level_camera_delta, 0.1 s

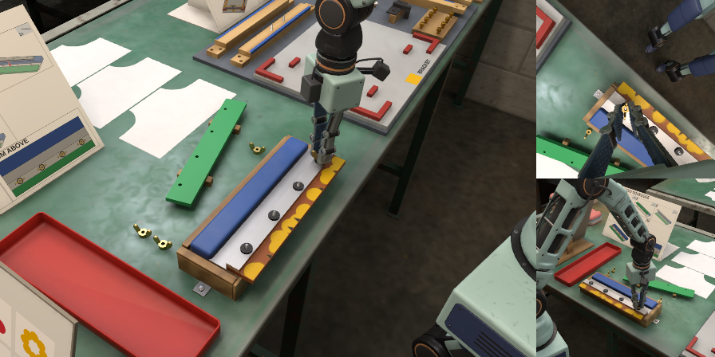R 131 607 695, 1 100 -1, 42 -1 -91, 14. Base. Camera 1520, 4 70 71, 100 -5 0

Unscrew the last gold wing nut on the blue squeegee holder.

R501500501500442501486 B500500500
